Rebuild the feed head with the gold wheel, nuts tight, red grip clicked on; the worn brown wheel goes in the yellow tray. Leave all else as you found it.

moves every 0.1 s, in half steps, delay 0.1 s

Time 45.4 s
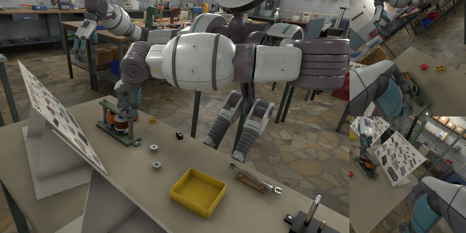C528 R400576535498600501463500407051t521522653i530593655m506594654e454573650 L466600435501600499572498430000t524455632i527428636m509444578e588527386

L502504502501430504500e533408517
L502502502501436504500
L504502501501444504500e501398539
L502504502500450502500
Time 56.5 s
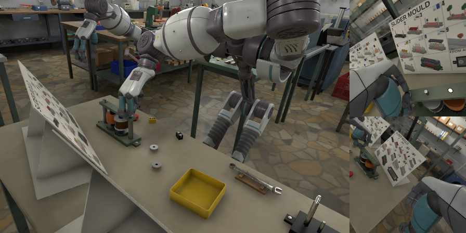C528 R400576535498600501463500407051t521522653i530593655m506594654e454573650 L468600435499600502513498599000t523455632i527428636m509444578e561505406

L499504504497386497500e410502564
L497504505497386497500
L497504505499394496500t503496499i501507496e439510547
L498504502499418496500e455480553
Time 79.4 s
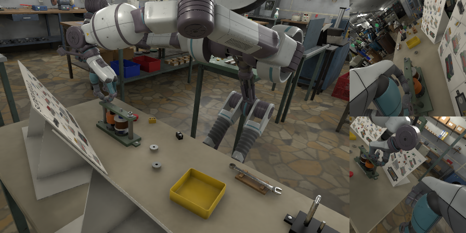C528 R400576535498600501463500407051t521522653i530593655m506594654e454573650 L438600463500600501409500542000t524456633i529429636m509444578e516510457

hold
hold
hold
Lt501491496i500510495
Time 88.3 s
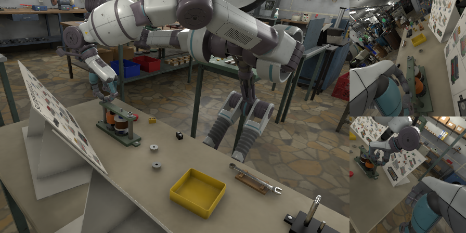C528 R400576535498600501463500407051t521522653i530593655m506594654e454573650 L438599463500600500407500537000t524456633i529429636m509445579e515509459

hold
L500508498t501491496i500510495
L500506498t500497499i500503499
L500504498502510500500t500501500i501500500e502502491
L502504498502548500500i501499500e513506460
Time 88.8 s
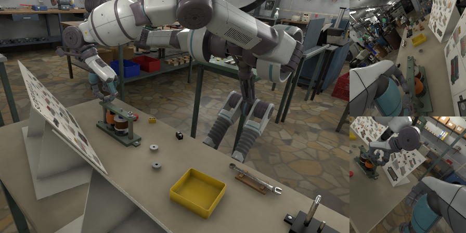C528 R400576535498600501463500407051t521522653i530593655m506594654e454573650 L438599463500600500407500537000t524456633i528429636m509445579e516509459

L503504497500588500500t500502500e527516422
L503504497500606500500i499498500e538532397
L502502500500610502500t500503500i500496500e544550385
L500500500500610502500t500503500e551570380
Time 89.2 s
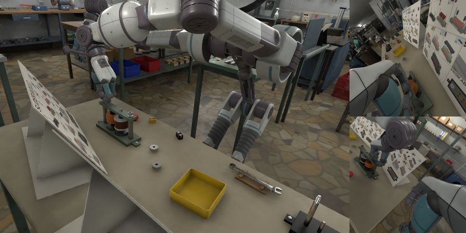C528 R400576535499600500463500407051t521522653i530593655m506594654e454573650 L438600462501600501447500585002t524459633i529427636m509445579e523515439

L500500498500610502500m500500501e557578382
L499500496501610504500t500501501i499498500m500501507
L499500496501610504500t500499501i498499500m500500507e577520407
L502498498501610504500m500500507
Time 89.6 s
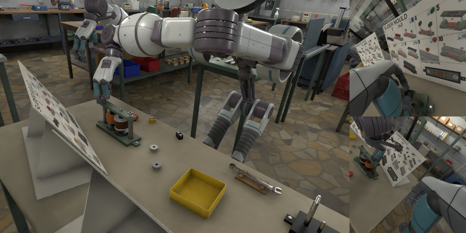C528 R400576535499600500463500407051t521522653i530593655m506594654e454573650 L438600462501600501525499597006t524461633i529423636m509446583e536524418

L502500498502610502500t500499500i498500499m499500507
L499498496502608502500m499501506e587522423
L497500497503604503500m500500504
L498500498503594503500m500500502e568530446
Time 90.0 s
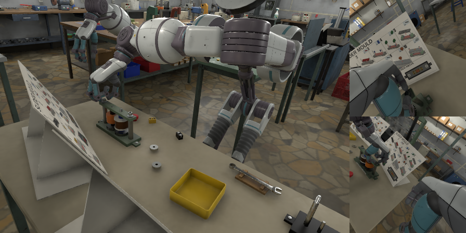C528 R400576535498600500463500407051t521522653i530593655m506594654e454573650 L438600461502600500581498558005t524460633i526423635m508446591e549527406

L498498498503586503500
L496498499504578501500m500500501
L498502498504574501500e524540478
L496500499504570501500
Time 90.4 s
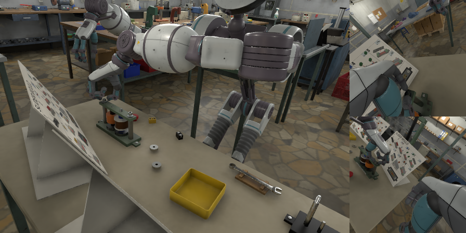C528 R400576535498600501463500407051t521522653i530593655m506594654e454573650 L438600461501600499600499491005t524460633i526423635m508446593e560535397

L496500499502570502500
L498500500502570500500e492546500
L498502500502568500500e479540509
L497500503502568500500
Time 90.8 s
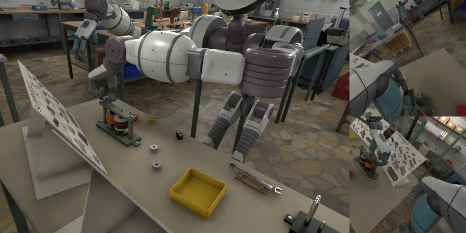C528 R400576535498600501463500407051t521522653i530593655m506594654e454573650 L437600461500600499586499449005t524460633i526423635m509446593e559542396

L497502503502574498500
L496502501502580498500e443550538
L497502503502588498500
L497502505500600498500e412520571
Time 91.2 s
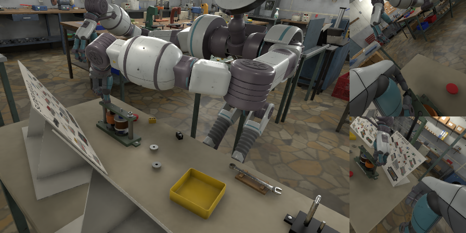C528 R400576535498600501463500407051t521522653i530593655m506594654e454573650 L437600461500600500540500408005t524460633i526423635m509446593e547555404

L497500507500606498500
L499500506500606498500e406478591
L501500506497606497500e411458596
L501496504498608498500e414458602
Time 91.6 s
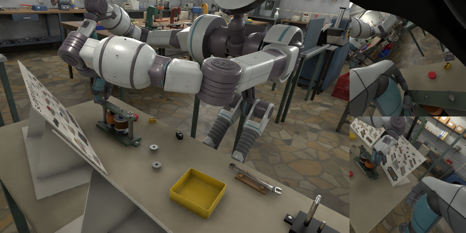C528 R400576535499600501463500407051t521522653i530593655m506594654e454573650 L437600462499600502466501406005t524460633i526423635m509446593e529552421

L501498506497596497500
L501498504497558497500
hold
hold
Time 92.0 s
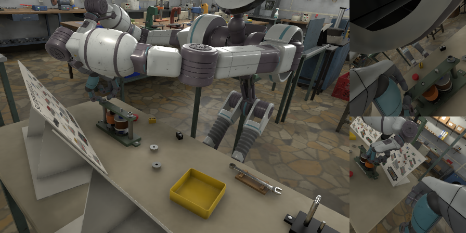C528 R400576536499600501463500407051t521522653i530593655m506594654e454573650 L437600463500600502422501438005t524460633i526423635m509446593e520549433

hold
Lt500498500i500502500
L498500502498500500500t500495500i501505500e500488500
Le500484500
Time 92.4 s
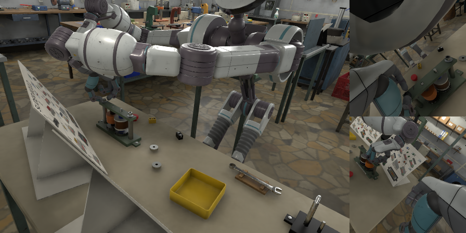C528 R400576535498600501463500407051t521522653i530593655m506594654e454573650 L437600462500600501421501438004t524459633i526424635m509446593e520548433

Lt500496500i501505500
Lt500502500i500502500
Lt500500499i500501499m500500499
Lt500498498i500502498m500500497
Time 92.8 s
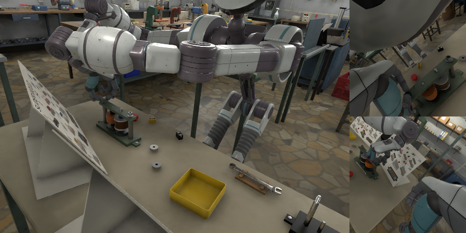C528 R400576535498600501463500407051t521522653i530593655m506594654e454573650 L437600463500600500421500438000t524457633i527428635m509446593e520547434

Lm500501496
Lt501496499i501504499m500500496
Lt501496499i501505498m500500496e502492500
L500500500500488500500m500500496
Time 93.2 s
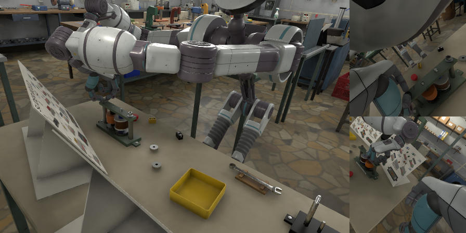C528 R400576535499600501463500407051t521522653i530593655m506594654e454573650 L437600463500600500421500438000t524456633i527428635m509446588e520547433

L500504498500454500500t501495498i501506497m500500496e523496464
L499504496500422500500m500500496
L499506494500404500500m500500496
L501508494502396502500m500500496
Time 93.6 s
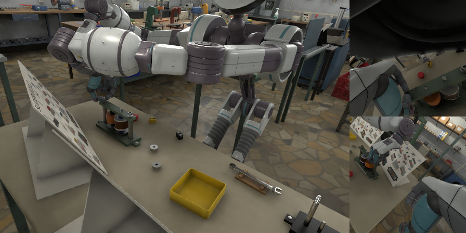C528 R400576535499600500463500407051t521522653i530593655m506594654e454573650 L436600462501600499460499409000t525456632i527428635m509446582e528547422

L501506494502394502500e593510403
L503506493503396503500m500499498
L503506495503400503500e593474423
L503506495503404503500
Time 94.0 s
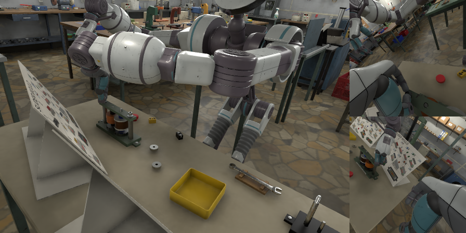C528 R400576535499600500463500407051t521522653i530593655m506594654e454573650 L436600462501600499525498403000t524456632i527428635m509445579e542547408

L503506495503414503500e568442458
L503506497503422503500
L503506497501428504500e543412490
L503508497500432502500
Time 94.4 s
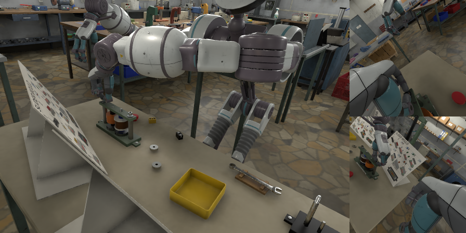C528 R400576535499600501463500407051t521522653i530593655m506594654e454573650 L437600461501600500577499436000t525456632i527427635m509445579e556534400

L504508499500438502500
L504508499500442502500e504400534
L504508499500444500500e497422533
L504508499500442500500e493472516
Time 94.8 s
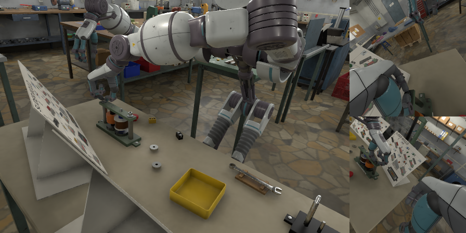C528 R400576535499600501463500407051t521522653i530593655m506594654e454573650 L437600461500600501597500476000t525455632i527427635m509445579e559513404

L504508499498438500500e491516498
L504508499498434500500e481554490
L504506501498422500500e468568495
L502506502498408500500
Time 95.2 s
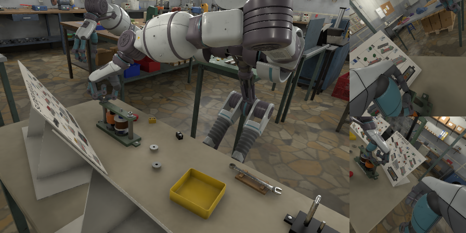C528 R400576535499600501463500407051t521522653i530593655m506594654e454573650 L438600461501600501597499523000t525455632i527427635m509445579e557514404

L502506502498400500500t499497500i501508497m500499499
L503506503498396498500e421486569
L501506504498394498500
L501506504496394499500
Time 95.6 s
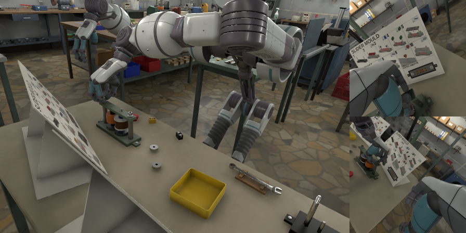C528 R400576535498600501463500407051t521522653i530593655m506594654e454573650 L438600461500600502557498582000t524456632i527428636m509444578e545518412

L501506504497398497500e419574557
L499506504497400497500e424596552
L499508504499398496500
Re500498500 L499508504497394497500e439514575
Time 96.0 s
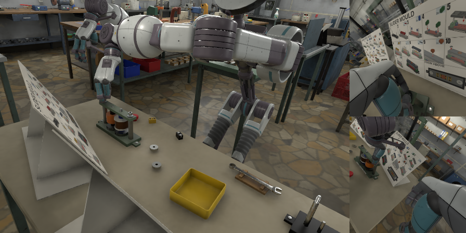C528 R400576535498600501463500407051t521522653i530593655m506594654e454573650 L438599462499600502476498597000t523456633i527429636m509444578e526532427

L499510504497394497500e448466586
L497508505497400497500e460460579
L497508503499426496500e471476560
L498508502501454496500e484454555
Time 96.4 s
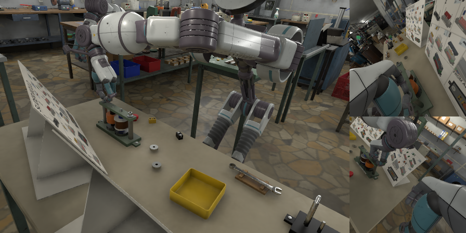C528 R400576535498600501463500407051t521522653i530593655m506594654e454573650 L438600463500600500420500560000t524456633i527429635m509444578e518525442

L498510502500466498500e487418577
L498508502500468498500e487416589
L498506500500470500500e489442576
hold
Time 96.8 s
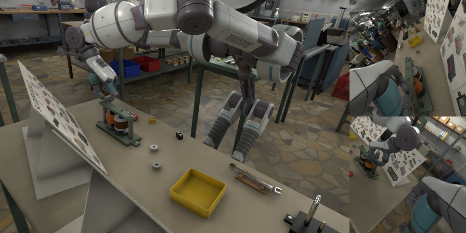C528 R400576536498600501463500407051t521522653i530593655m506594654e454573650 L438600463500600501408500539000t524457633i527429635m509444578e516510457

hold
hold
hold
L498504498t501496499i501504498
L500504498500506498500t500499500i500501500
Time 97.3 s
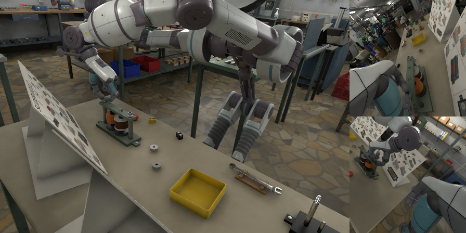C528 R400576535498600501463500407051t521522653i530593655m506594654e454573650 L438600463500600501407500537000t523457633i527429635m509444578e516509459

L502504498500544498500t500501500i500499500e511504469
L502504498500584500500e528512426
L503504497502606502500t500502500i500499500e538530395
L503502497502610502500i500499500e544548385
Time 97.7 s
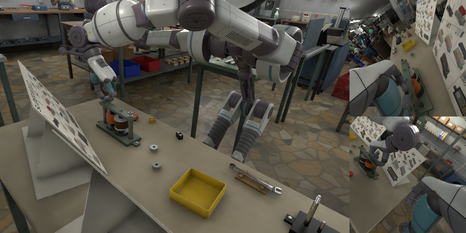C528 R400576536499600500463500407051t521522653i530593655m506594654e454573650 L438600463501600501423500564002t523458633i527427636m509444578e518510452

L502500498500610502500t500503500i500497500e549566382
L500500498498610502500t500503500e554578385
L498498498501610504500t500502500
L500500498501610504500t501500500i499499499m500501506e577526405
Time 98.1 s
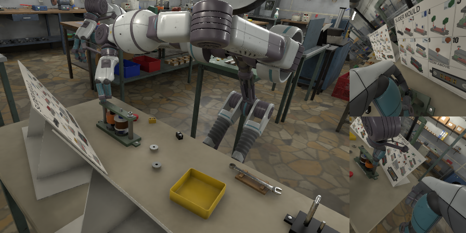C528 R400576535499600500463500407051t521522653i530593655m506594654e454573650 L438600462502600501503499600006t523461633i527424636m509444578e532524423

L500496498501610504500m500502509
L502500498500608502500i500499500m500501510
L499498496502608502500m500500507e587518423
L497500497502606502500m500500505
